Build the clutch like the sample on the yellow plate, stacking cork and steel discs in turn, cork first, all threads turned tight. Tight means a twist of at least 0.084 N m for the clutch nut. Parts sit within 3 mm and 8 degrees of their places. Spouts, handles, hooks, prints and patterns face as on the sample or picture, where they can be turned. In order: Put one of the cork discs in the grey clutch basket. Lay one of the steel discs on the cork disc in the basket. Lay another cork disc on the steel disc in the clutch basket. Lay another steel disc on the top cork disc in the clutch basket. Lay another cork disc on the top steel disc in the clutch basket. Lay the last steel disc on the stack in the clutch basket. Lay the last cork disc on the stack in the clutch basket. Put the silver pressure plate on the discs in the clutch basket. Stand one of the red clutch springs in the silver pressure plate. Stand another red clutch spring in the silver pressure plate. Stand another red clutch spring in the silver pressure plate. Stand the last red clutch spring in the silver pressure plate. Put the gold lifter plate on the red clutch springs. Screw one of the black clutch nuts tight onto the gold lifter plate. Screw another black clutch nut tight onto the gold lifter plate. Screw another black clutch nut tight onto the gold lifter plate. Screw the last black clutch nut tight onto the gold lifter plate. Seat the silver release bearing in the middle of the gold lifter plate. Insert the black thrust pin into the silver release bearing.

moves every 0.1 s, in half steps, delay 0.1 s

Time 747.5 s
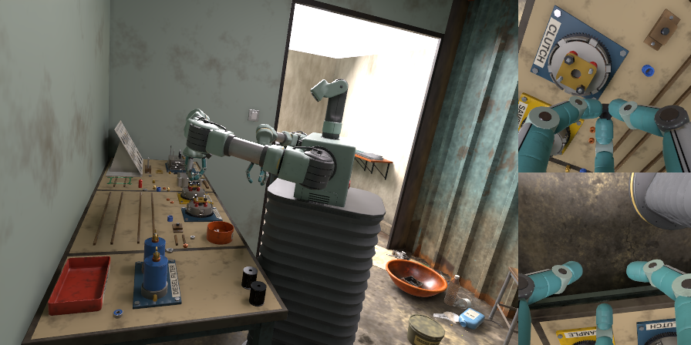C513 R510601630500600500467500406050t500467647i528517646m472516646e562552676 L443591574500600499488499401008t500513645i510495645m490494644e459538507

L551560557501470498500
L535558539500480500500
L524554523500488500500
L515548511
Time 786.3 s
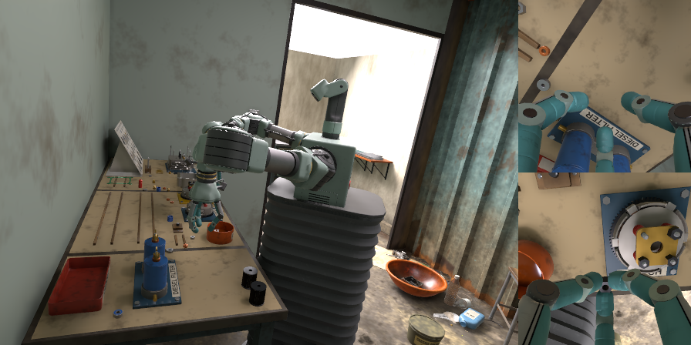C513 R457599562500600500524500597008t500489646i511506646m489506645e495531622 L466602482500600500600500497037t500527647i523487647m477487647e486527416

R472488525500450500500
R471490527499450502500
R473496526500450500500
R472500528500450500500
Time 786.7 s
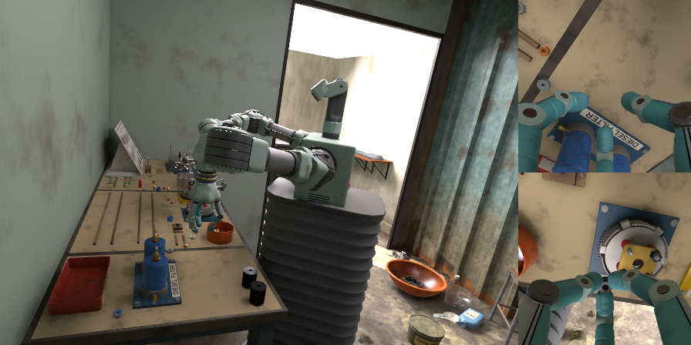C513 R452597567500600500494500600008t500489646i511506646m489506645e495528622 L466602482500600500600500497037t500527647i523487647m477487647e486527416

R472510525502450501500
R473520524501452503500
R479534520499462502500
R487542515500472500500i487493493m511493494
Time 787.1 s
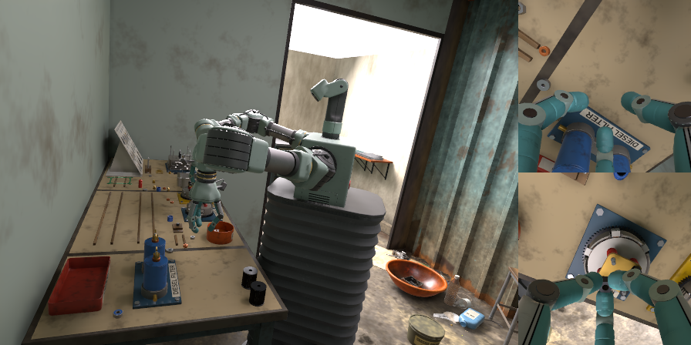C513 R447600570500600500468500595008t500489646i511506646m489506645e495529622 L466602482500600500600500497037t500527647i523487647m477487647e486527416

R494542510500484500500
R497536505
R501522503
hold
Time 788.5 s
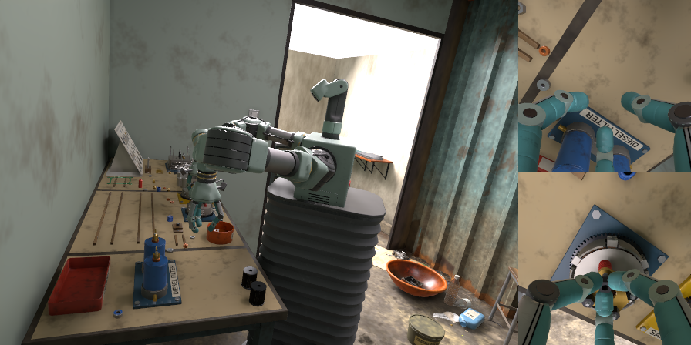C513 R446609571500600500462500592008t500489646i510506646m489506646e494535622 L466602482500600500600500497037t500527647i523487647m477487647e486527416

R503512502
R503512502
R503512502
R502508501
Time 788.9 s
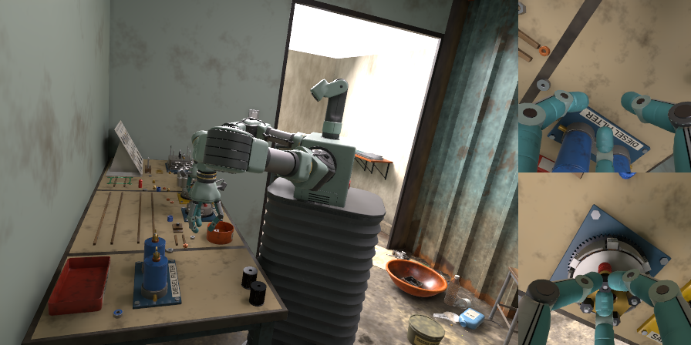C513 R446611571500600500462500592008t500489646i510506646m489506646e494537622 L466602482500600500600500497037t500527647i523487647m477487647e486527416

R503496502
R503496502
hold
Rt500508496i488492492m512493493
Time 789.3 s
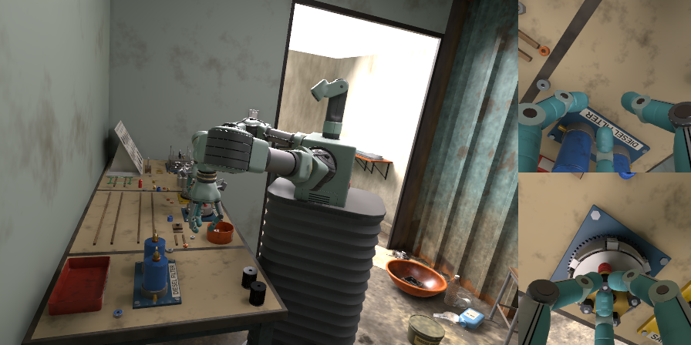C513 R446611571500600500462500592008t500489646i510506646m489506646e494537622 L466602482500600500600500497037t500527647i523487647m477487647e486527416

hold
hold
R503498502500542500500t500510495i487492492m513493492
R503498502500584500500t500511495i486491491m514492492
R503498502500622500500
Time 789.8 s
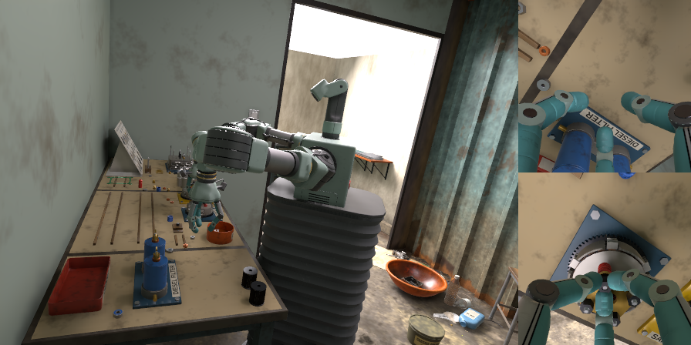C513 R446611571500600500470500595008t500489646i511506646m489506645e494537622 L466602482500600500600500497037t500527647i523487647m477487647e486527416

R503498502500636500500i485492491
R503498502500642500500
R504498500500642500500
R504498500500644500500
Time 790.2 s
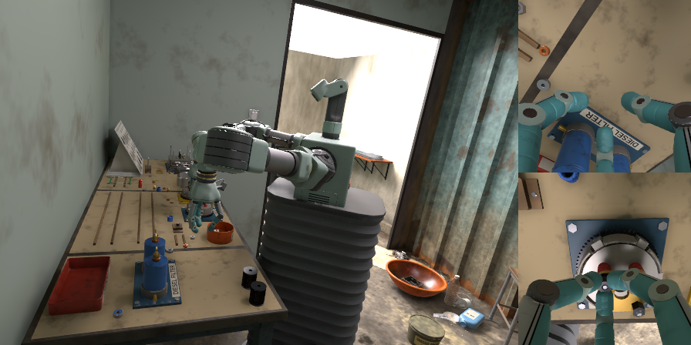C513 R446611572500600500539500592008t500489646i511505646m490506646e494540622 L466602482500600500600500497037t500527647i523487647m477487647e486527416

R504498500500642500500
R504498500500644500500e499534502
R504498500499642502500
R504498500499644502500
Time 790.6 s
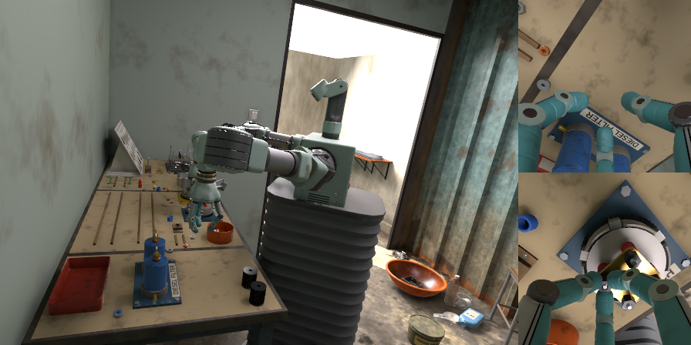C513 R446611572500600500588500548008t500488646i511505646m490506645e494543623 L466602482500600500600500497037t500527647i523487647m477487647e486527416

R504500500500642500500
R504498500500644500500
R503498502498642499500t500512493i485493491
R504498500500644500500
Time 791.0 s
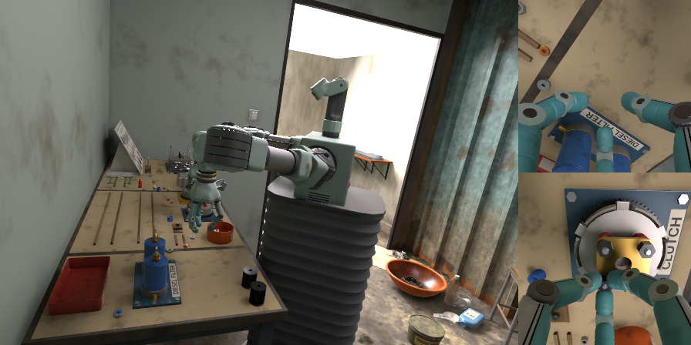C513 R446611572500600500593500464008t500488646i511505646m490506646e494549623 L466602482500600500600500497037t500527647i523487647m477487647e486526416

R504498500500642500500
R504498500500644500500
R504498500500642500500
R504498500500642500500
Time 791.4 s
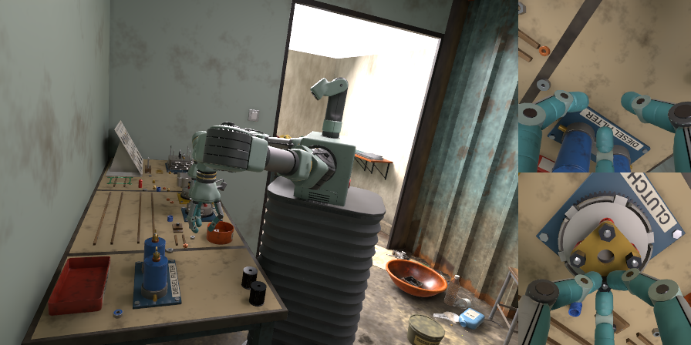C513 R446611572500600500551500414008t500488646i511505646m489506646e494552623 L466602482500600500600500497037t500527647i523487647m477487647e486526416

R503498499500642500500
R503498499500644500500e501546489
R503498499499640502500
R503498502499622502500
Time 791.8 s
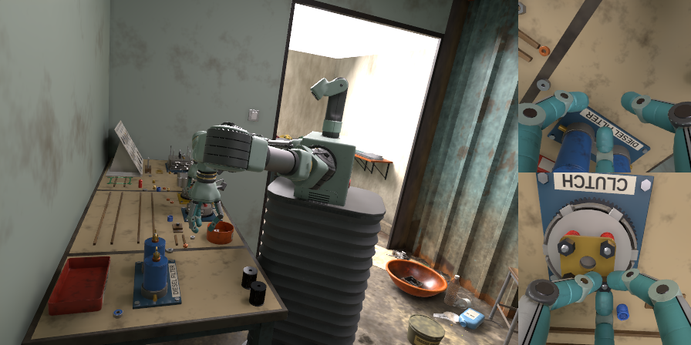C513 R446611572500600500468500405008t500488646i510505646m489506646e494559622 L466602482500600500600500497037t500527647i523487647m477487647e486527416

R503498502499598502500t500509496i489495494m510493494
R503498502500564500500t500503499i496498498m504498498
R502494501t500499500i501500500m499500500
R502488501500506500500t500498500i502501500m498501500
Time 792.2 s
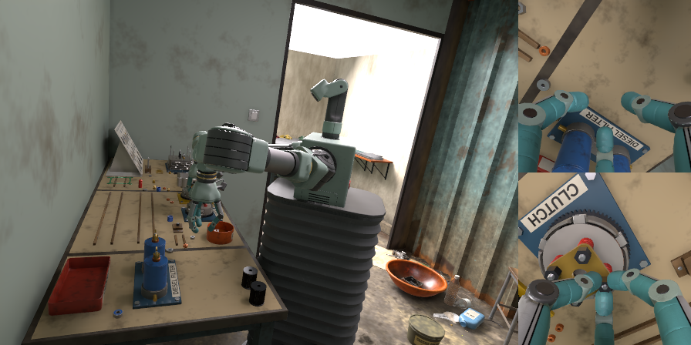C513 R446611572500600500426500433009t500488646i511506646m489506646e495562622 L466602481500600500600500497037t500527647i523487647m477487647e486527416

R502484501500486500500t500497500i502501500
R503484502500454500500
R503488502500424500500
R503494502500394500500t500499500i501501500m499501500
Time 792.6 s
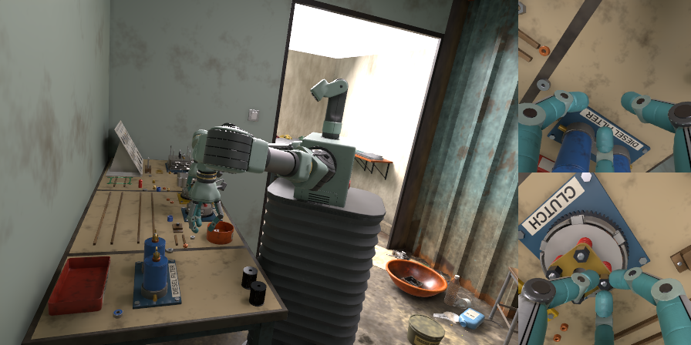C513 R446610572500600500429500429013t500485646i513507646m487507646e494561622 L466602482500600500600500497037t500527647i523487647m477487647e486527416

R502494501500374500500t500499500
R503496502500362500500t500499500
R503496502500356500500i501501501m499501501
R503498502500354500500
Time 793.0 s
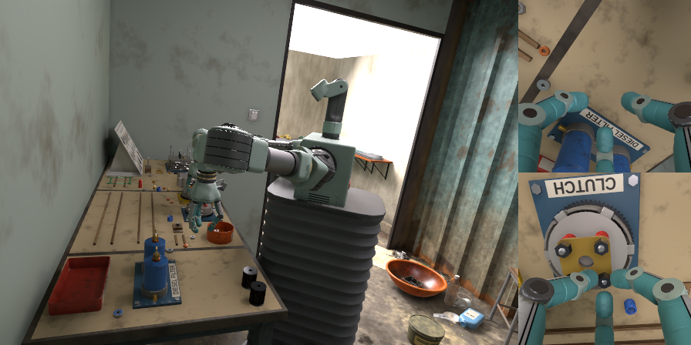C513 R446609572500600500492500400016t500484646i514507646m486508646e494554623 L466602482500600500600500497037t500527647i523487647m477487647e486527416

R502498501500354500500t500499500
R502498501500354500500
R502498501500354500500
R503496502500354500500
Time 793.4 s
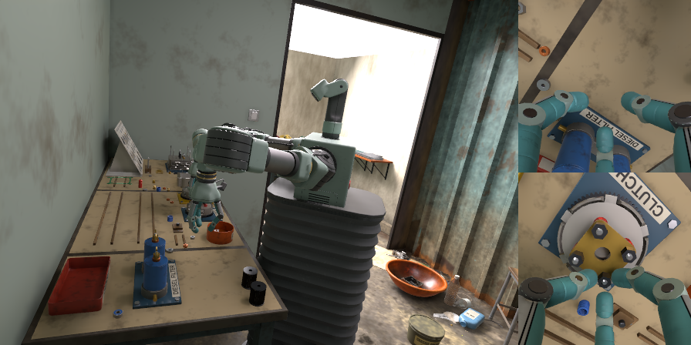C513 R446609572500600500557500418018t500483646i515508647m485508647e494550623 L466602482500600500600500497037t500527647i523487647m477487647e486527416

R504496500500354500500
R504496500500354500500e499480497
R503498502500354500500
R503498502500354500500
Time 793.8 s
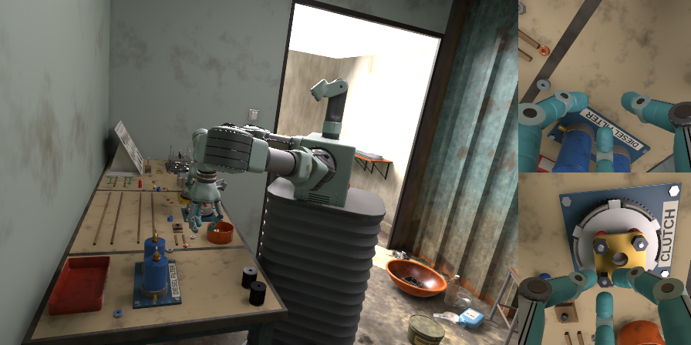C513 R446609572500600500598500482018t500483646i515508647m485508647e494545623 L466602482500600500600500497037t500527647i523487647m477487647e486527416

R502498501500354500500
R503498502500354500500
R502496501500354500500
R503496502500354500500
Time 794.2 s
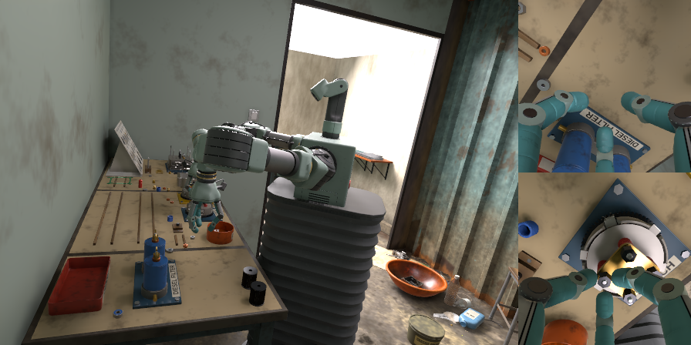C513 R446609572500600500577500564018t500483646i515508647m485508647e494540623 L466602482500600500600500497037t500527647i523487647m477487647e486527416

R503498502500354500500
R503496502500354500500
R503498502500354500500
R502496501500354500500
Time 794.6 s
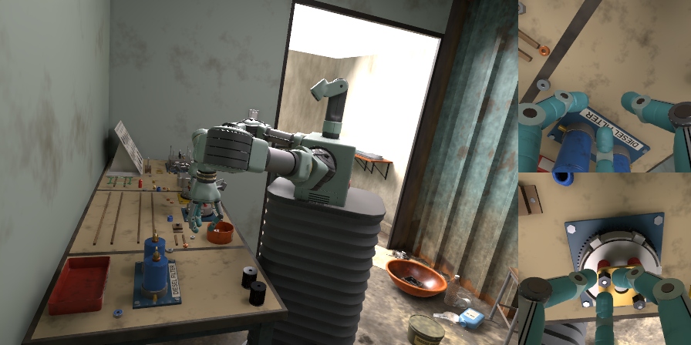C513 R446609572500600500509500600018t500483646i515508647m485508647e494536622 L466602482500600500600500497037t500527647i523487647m477487647e486527416

R502498501500354500500
R502498501500354500500
R503498502500358500500
R503500502500380500500e499498495
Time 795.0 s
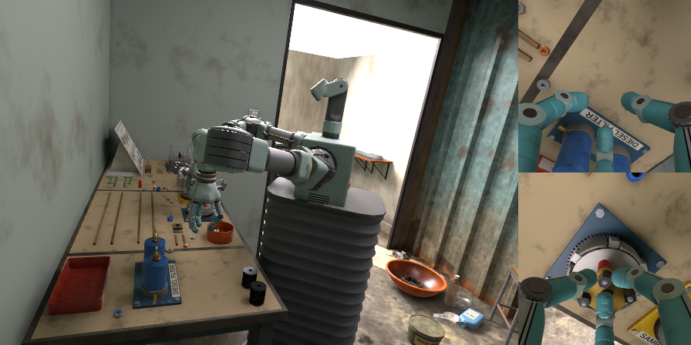C513 R446609572500600500444500583018t500483646i515508647m485508647e494534621 L466602482500600500600500497037t500527647i523487647m477487647e486527416

R504502500500410500500
R503502502500442500500
R503502502500466500500t500504500i496498500m504498500
Ri495498500m505497500
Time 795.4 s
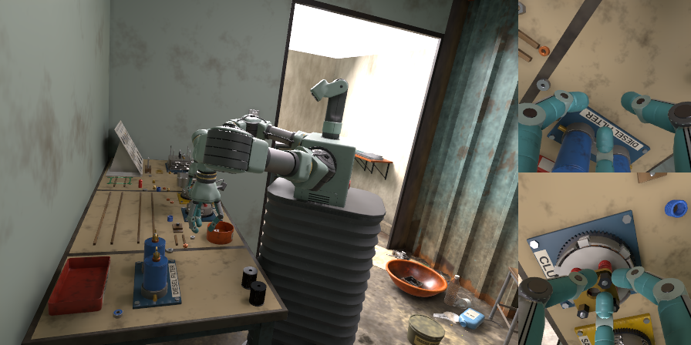C513 R446610572500600500408500539018t500483646i515508647m485508647e494533621 L466602482500600500600500497037t500527647i523487647m477487647e486527416

Rt500504501i495497500m505497500
Rt500504500i495497499m505497499
Rt500505500i499500499m501499499
Rt500503498i494497497m506497497
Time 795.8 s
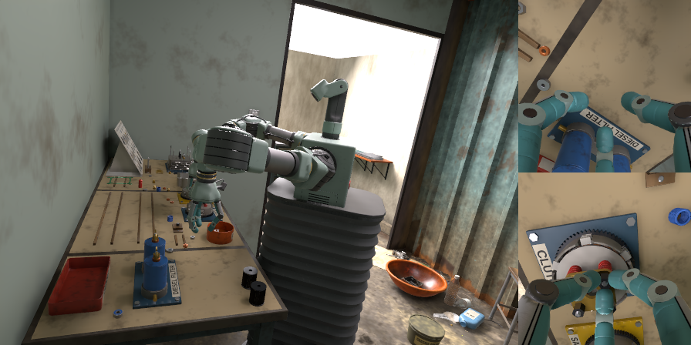C513 R446610572500600500406500534009t500488647i511507647m489506647e494533621 L466602482500600500600500497037t500527647i523487647m477487647e486527416

Rt500508495i488493493m512493493
R502500501t500512493i482489489m518490489
Rt500509495i485491491m515491491
R504502500500502500500t500503499i492496496m508495496
R504504500500512500500t500503498i491495495m509495495
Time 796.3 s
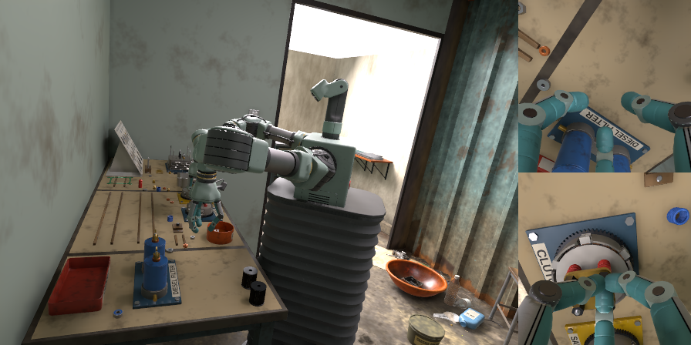C513 R446609572500600500406499534000t500493644i507504645m493504645e494533621 L466602482500600500600500497037t500527647i523487647m477487647e486527416

R504504500500528500500t500504498i490495494m510494494
R504504500498566499500t500505497i489494493m511494493
R504504500498604499500t500506497i488493492m512493492
R504504500498632499500t500507496i487493491m513493491
